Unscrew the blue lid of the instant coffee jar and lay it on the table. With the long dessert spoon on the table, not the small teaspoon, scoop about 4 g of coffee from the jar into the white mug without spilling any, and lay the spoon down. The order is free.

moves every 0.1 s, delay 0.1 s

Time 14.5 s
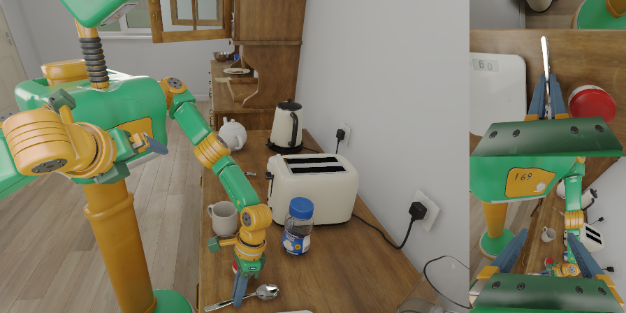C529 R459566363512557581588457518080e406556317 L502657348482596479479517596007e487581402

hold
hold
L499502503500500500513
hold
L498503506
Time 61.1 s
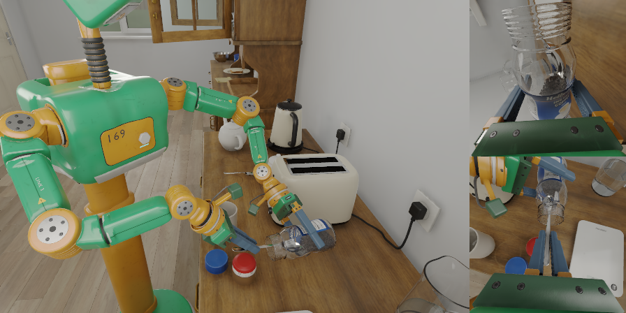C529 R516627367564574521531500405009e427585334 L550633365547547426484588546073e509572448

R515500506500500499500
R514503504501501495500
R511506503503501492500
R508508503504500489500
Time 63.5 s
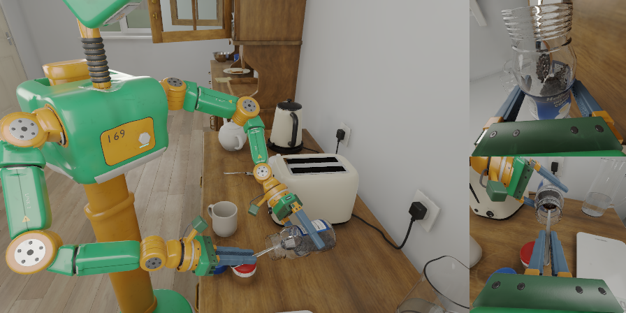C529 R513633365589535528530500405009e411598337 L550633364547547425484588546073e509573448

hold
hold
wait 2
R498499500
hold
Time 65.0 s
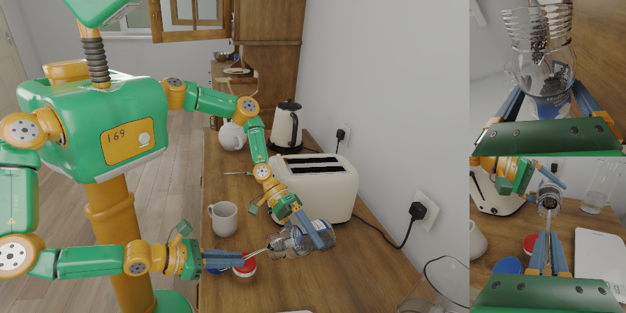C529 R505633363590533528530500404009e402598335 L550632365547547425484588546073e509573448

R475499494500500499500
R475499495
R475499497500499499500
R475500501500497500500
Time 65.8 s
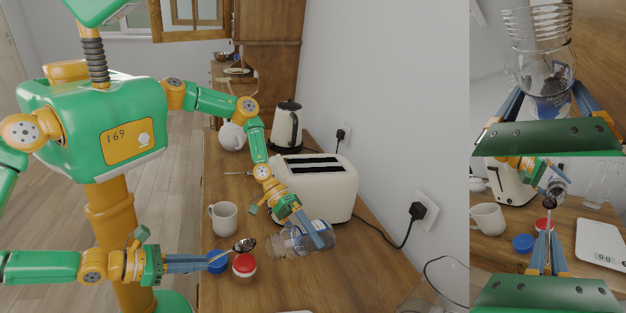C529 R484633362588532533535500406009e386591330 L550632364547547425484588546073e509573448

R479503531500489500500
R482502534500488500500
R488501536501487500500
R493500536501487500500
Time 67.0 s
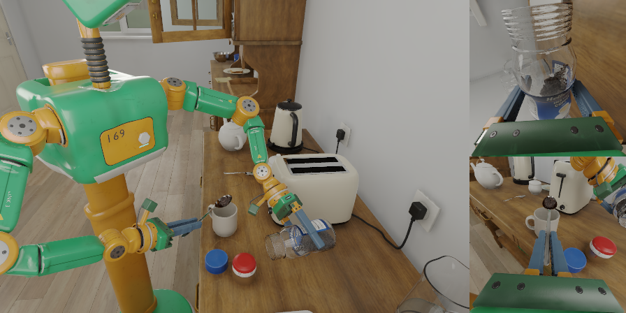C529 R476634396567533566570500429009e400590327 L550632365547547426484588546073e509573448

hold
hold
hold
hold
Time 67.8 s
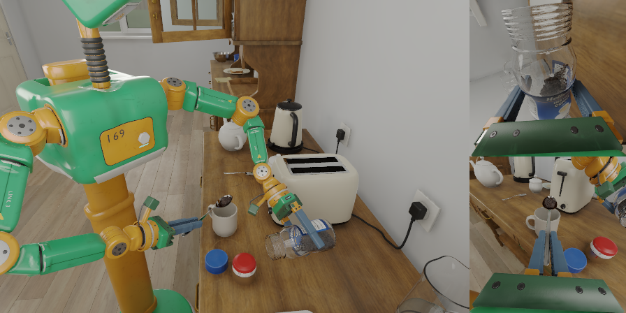C529 R476634396566536566571500429009e401589327 L550632365547547426484588546073e509573448

R498494501489499511500
R499493501490500513500
R499493501493501516500
R499494502497502518500
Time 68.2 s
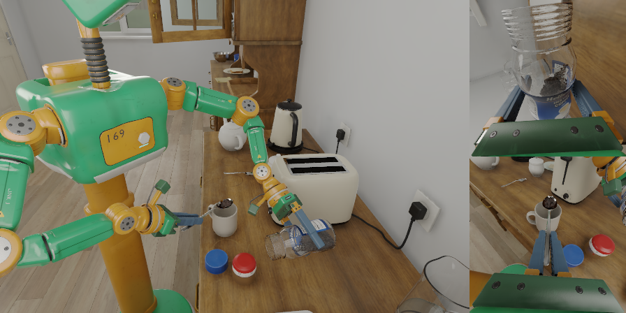C529 R477631396557557559571502430009e405587326 L550632365547547426484588546073e509573448

R499494504501504519500
R499494504504506520500
R499494504506507521500
R499493505508508522500
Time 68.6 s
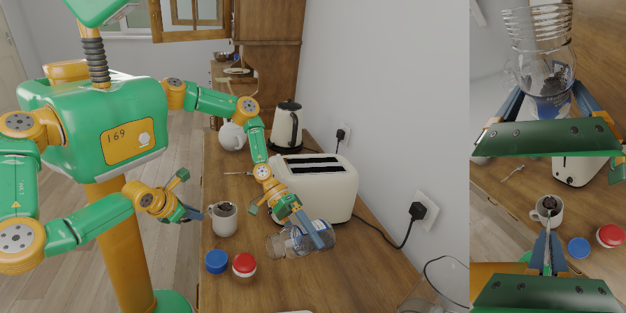C529 R477629397540572556564522426009e417582327 L550633365547547426484588546073e509573448

R498493505509510522500
R499493505511512523500
R499493506513514524500
R499493506514516524500
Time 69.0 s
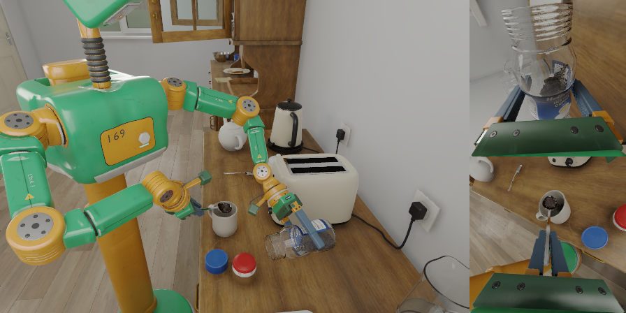C529 R478627399524576560543547423009e424580329 L550632365547547426484588546073e509572448

R499494505515517523500
R499495504516517523500
R499496503517517521500
R499497502516517519500
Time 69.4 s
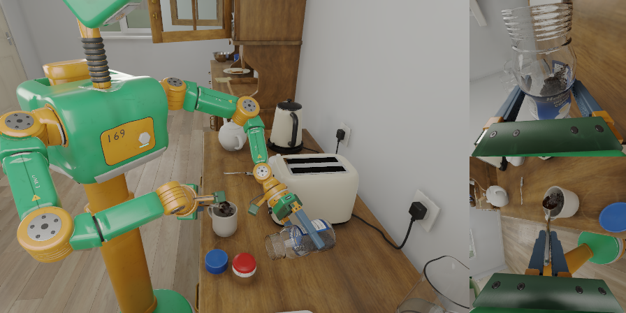C529 R478624401512566574496575434009e425582331 L550632365547547425484588546073e509572448

R498498501513515515500
R498498500510511511500
R498499500506505505500
R498499500501500499500
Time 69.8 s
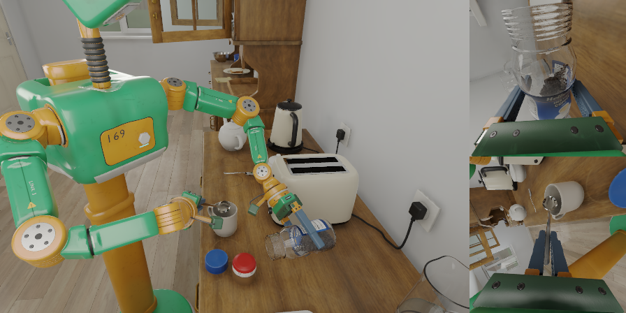C529 R479623401515552584464582455009e421587332 L550632365547547425484588546073e509572448

R498497500496496493500
R497496499492493487500
R496496497490491481500
R495496496490489477500
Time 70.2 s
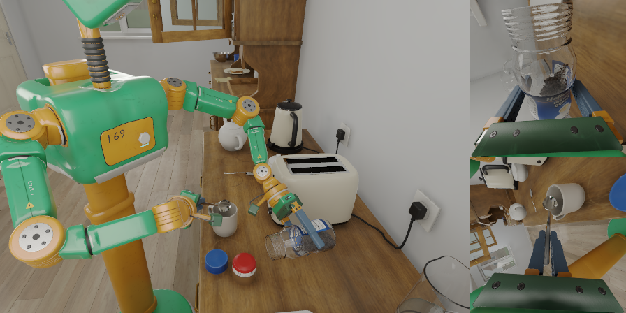C529 R478622401516555582474583450009e421586331 L550632365547547425484588546073e509573448

R494498495490488476500
R495499494491488475500
R494500493491489474500
R493501490491492475500
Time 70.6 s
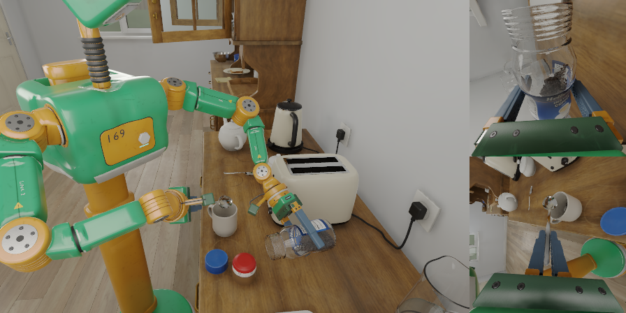C529 R477621399524560577514576436009e417584328 L550632365547547425484588546073e509573448

R491504484491496477500
R489507478491499479500
R490509471490503481500
R493510465489508482500
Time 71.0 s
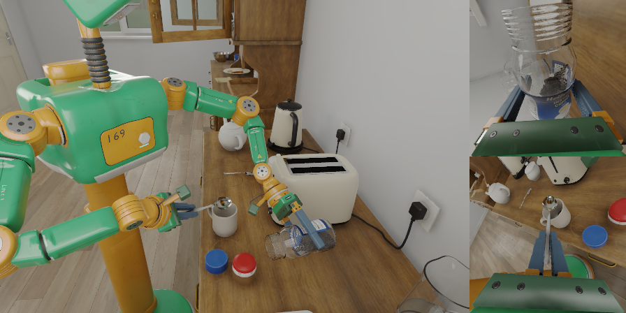C529 R474623392541558570543556429009e404585324 L550632365547547425484588546073e509573448

R499510461488510483500
R506509459487511484500
R513507459486511485500
R518504461486511486500
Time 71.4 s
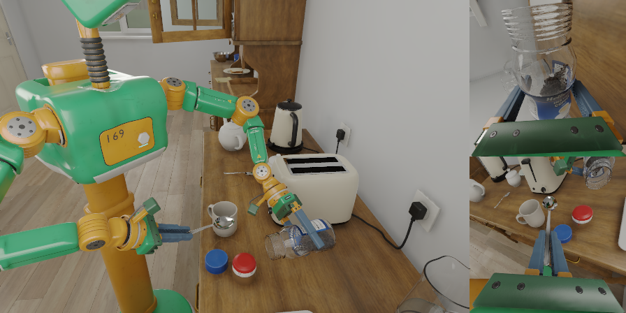C529 R473627377562555555545533417009e388583324 L550632365547547425484588546073e509573448

R520502465488511488500
R519501471490509490500
R514500479492507493500
R509500487495505496500
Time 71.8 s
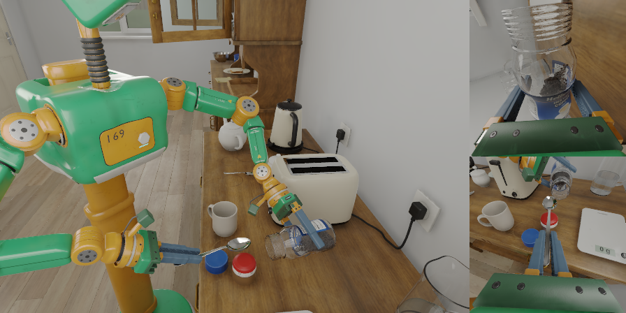C529 R483628360581549533534506406009e386586326 L550632364547547426484588546073e509573448

R504500494
R501499499500501499500
R499499500
hold
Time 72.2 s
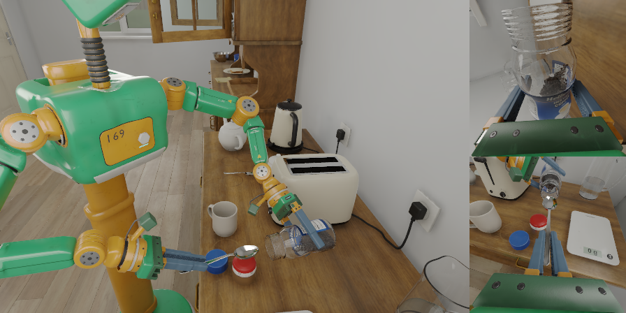C529 R486628357584547527530500405009e386588328 L550632365547547426484588546073e509573448

R499500501
R504499503500500501500
R510498505499500502500
R518497508499500504500
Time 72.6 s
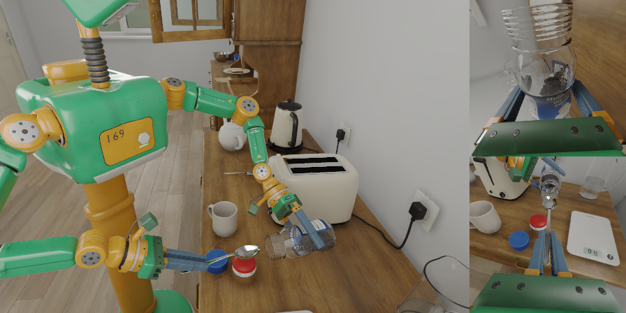C529 R486628357584548527530500405009e387589328 L550632365547547426484588546073e509573448

R526496510498501506500e536507502
R530495511497501508500
R531495511498500510500
R530495511498500510500
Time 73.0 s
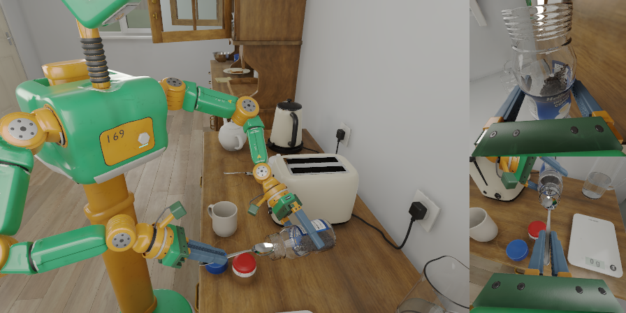C529 R498627361578557525530500405009e402592329 L550632365547547426484587546073e509573448

R528496511497500510500
R525497510497500509500
R522498509498500507500
R519499509499500504500
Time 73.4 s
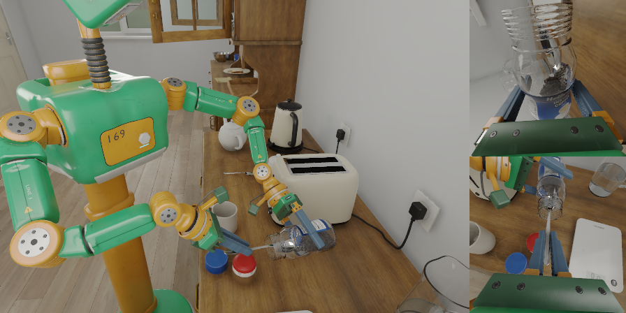C529 R512626365568570522531500405009e422588333 L550633365547547426484588546073e509572448

R517499507499500502500
R515500506500501500500
R513502505501501497500
R510504503502500493500
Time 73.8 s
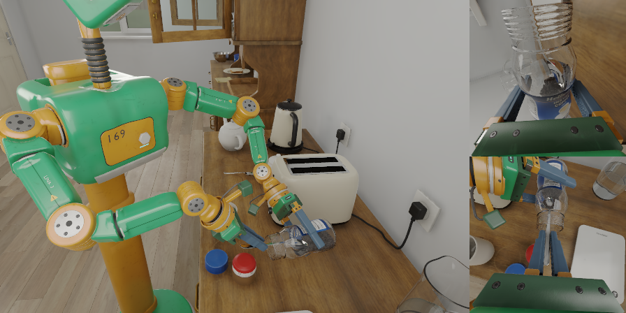C529 R520626368564574521530500405009e432585339 L550633365547547426484588546073e509572448

R506506502503500490500
R501506500503500488500
R497505499503500488500
R494504499504500488500
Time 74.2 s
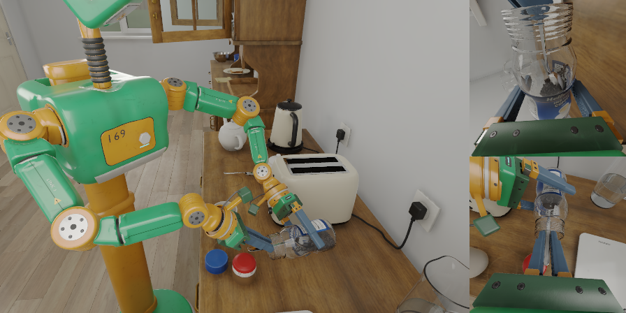C529 R524629369574563524530500405009e430589341 L550633365547547425484588546073e509572448

R492503498504500488500
R488502497503500489500
R485501496503500489500
R482502495503500490500
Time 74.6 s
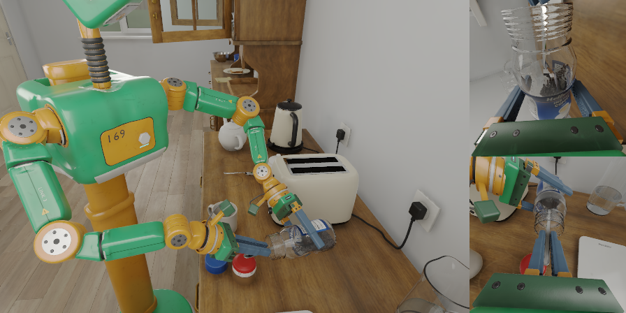C529 R521630368584548527530500405009e421596340 L550632365547547425484588546073e509573448

R481504495503500491500
R484504497502500494500
R490502498501500496500
R496500497
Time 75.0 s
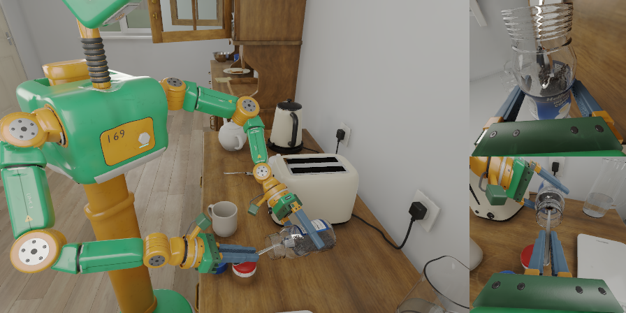C529 R514632366589535528530500405009e411599338 L550632365547547425484588546073e509573448

R500500497
R497500502
R493499507
R497499502
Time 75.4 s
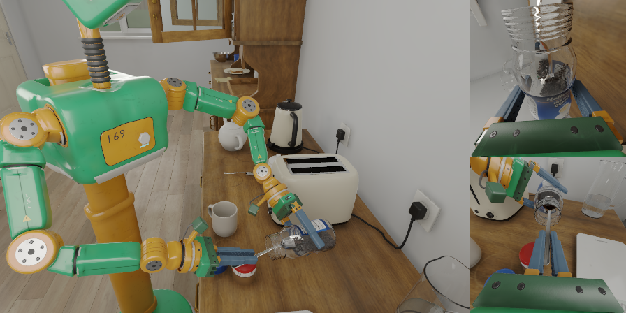C529 R514632365590534529530500405009e411598338 L550633365547547426484588546073e509573448

R502498496
R501498497
R497499501
R496499503
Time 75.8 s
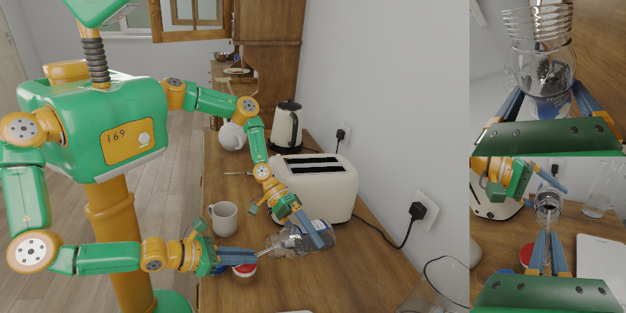C529 R514632365590533529530500405009e411598337 L550632365547547425484588546073e509573448

hold
hold
hold
hold
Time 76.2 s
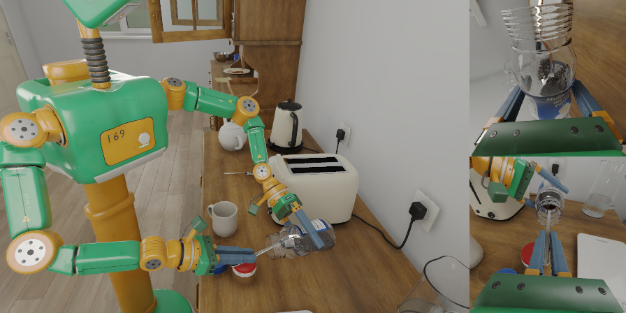C529 R514632366590534529530500405009e410599338 L550632365547547425484588546073e509573448

R496499500
R493499499
R489499498
R485499497
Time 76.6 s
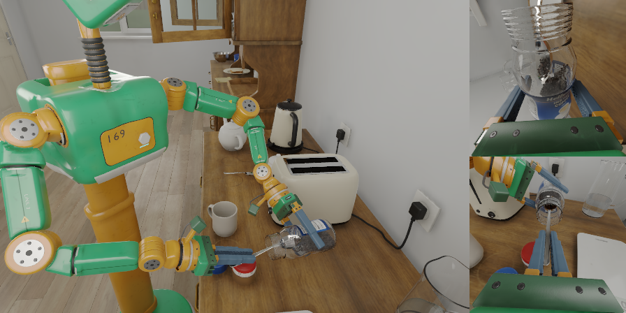C529 R513632365590534529530500405009e409599338 L550632365547547425484588546073e509573448

R481499496
R478500495
R477499494500500499500
R477499494
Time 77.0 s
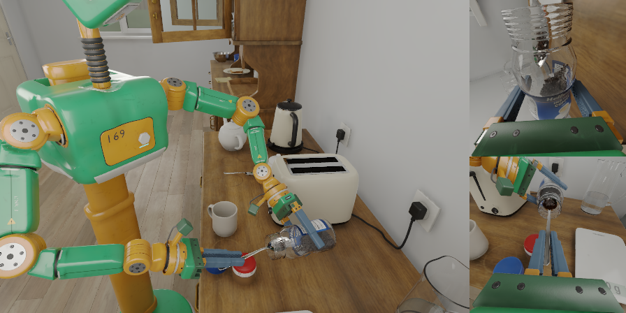C529 R505633363590534528530500405009e402598336 L550632365547547425484588546073e509573448

R477499494
R476499494
R476499497500499500500
R476500501500497500500
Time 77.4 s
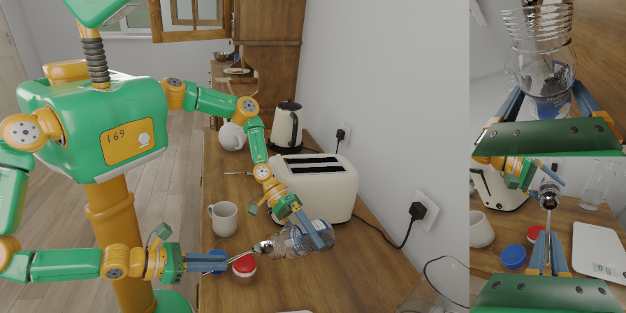C529 R495632360590533528530500405009e393596333 L550632365547547425484588546073e509573448

R475501506500496499500
R475502512500495499500
R476503520500492500500
R477504526500490500500
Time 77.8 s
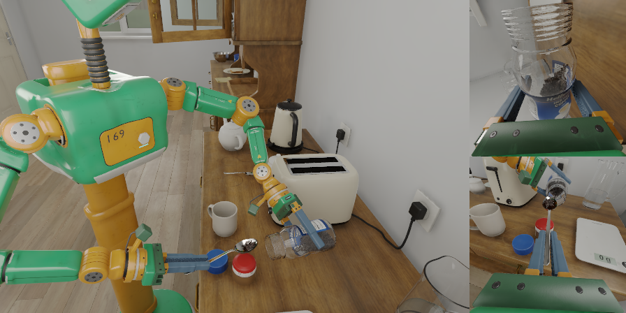C529 R485633362589533533534500406009e386591330 L550632364547547425484588546073e509573448

R480504530500489500500
R483503533500488500500
R487502535500487500500
R491501536500487500500
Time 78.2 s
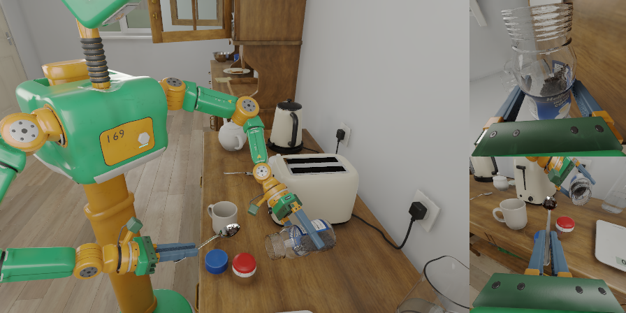C529 R477635374583533546549500413009e386589328 L550632365547547426484588546073e509573448

R496499536500487500500
R500498533500487500500
R503497527500489500500
R504497522500491500500
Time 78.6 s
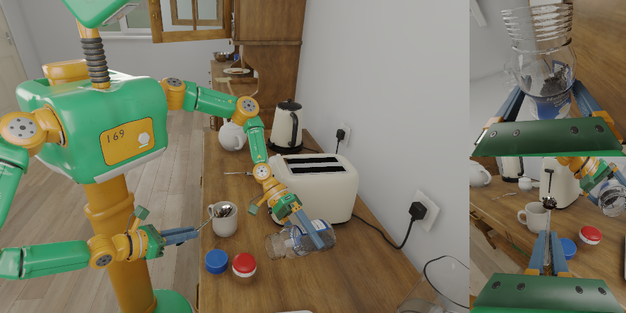C529 R475635388573533559563500422009e395589327 L550632365547547426484588546073e509573448

R503498515500494500500
R502498509501497500500
hold
R499499501500499499500
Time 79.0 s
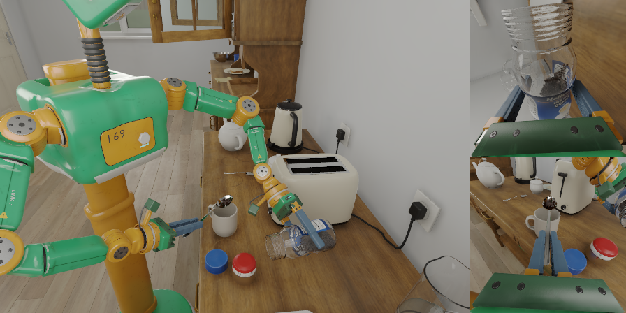C529 R477634396565533568572500431009e403588327 L550632365547547425484588546073e509573448

hold
hold
hold
hold
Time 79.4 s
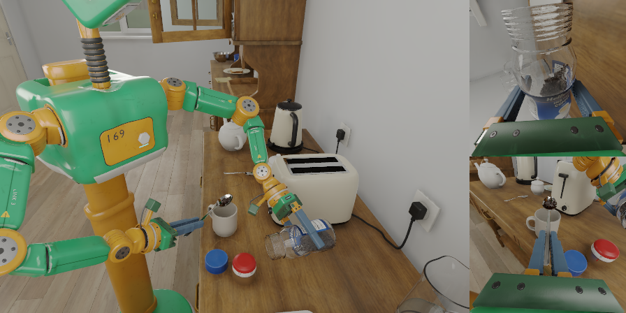C529 R477634396565533568573500431009e404588326 L550632365547547425484588546073e509573448

R498498501498500502500
R498497501496500504500
R497496500494500506500
R497494499492500508500
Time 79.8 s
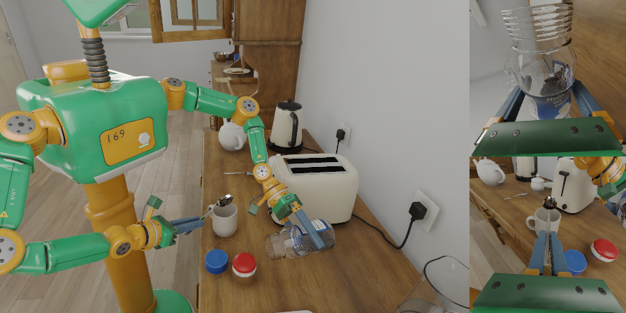C529 R477634396564538567573500431009e404588326 L550632365547547425484588546073e509573448

R497492499490500511500e508494497
R497492500490500514500e517491497
R497492501493502516500e523488498
R497493502497503517500e525487500
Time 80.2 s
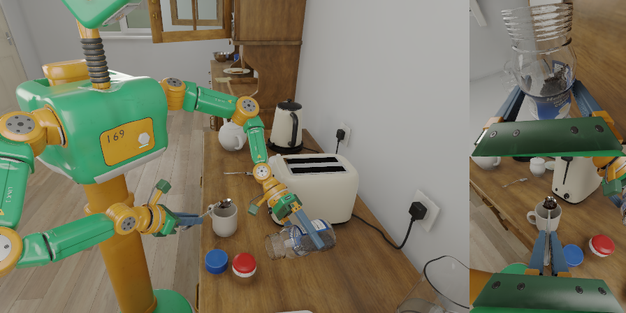C529 R477631396555558560572503431009e407585325 L550632365547547426484588546073e509573448

R498494503502504519500
R498495504506506521500
R498494504508507521500
R499494505509508522500
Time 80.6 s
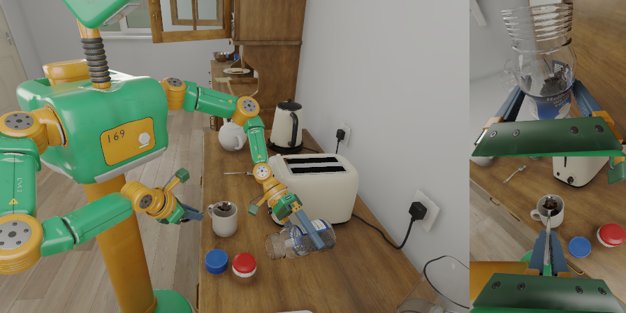C529 R477629397539572558564524427009e417580325 L550633365547547426484588546073e509573448

R499494505510510523500
R498493505511512523500
R499493505513514524500
R499493505515516525500
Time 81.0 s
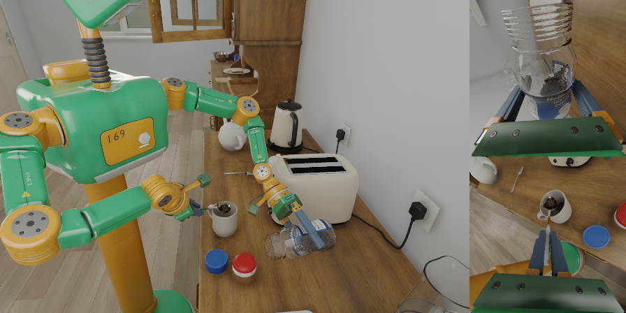C529 R477626398522574564538554425009e423578328 L550632365547547426484588546073e509573448

R499494505516517524500
R499495504517517523500
R499496503517517521500
R498497502516516519500
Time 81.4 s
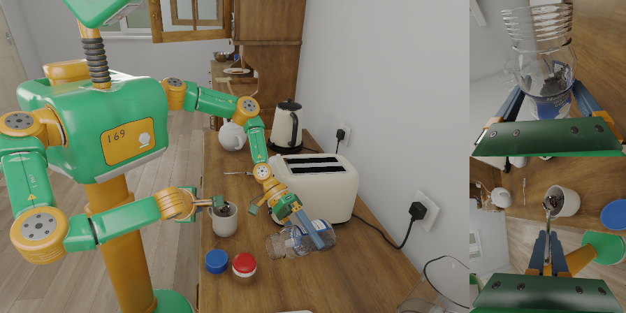C529 R478624400513563577494578437009e424581330 L550632365547547426484588546073e509573448

R498498501513513514500
R498499500509509509500
R498499500503503503500
R498498500498498496500
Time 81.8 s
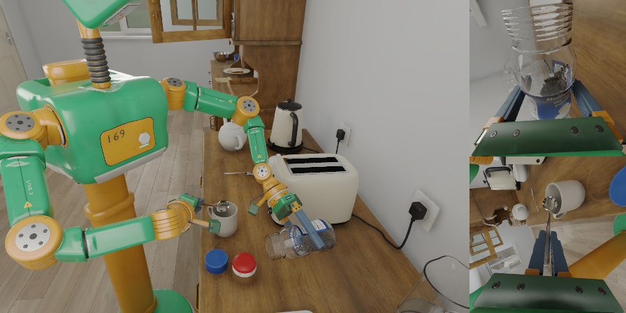C529 R478623401516549585465584458009e420585330 L550632365547547425484588546073e509573448

R497497499494495489500
R496496498492492484500
R496497497490490479500
R496497496489489476500
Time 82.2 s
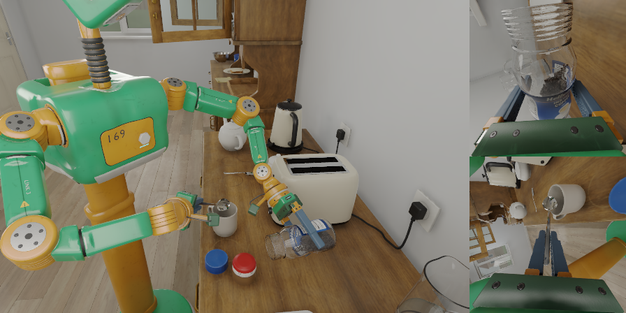C529 R478622400517553583476584452009e420584329 L550632365547547425484588546073e509573448

R495498495490489474500
R495499495491489474500
R495499495493490476500
R495499496494492480500
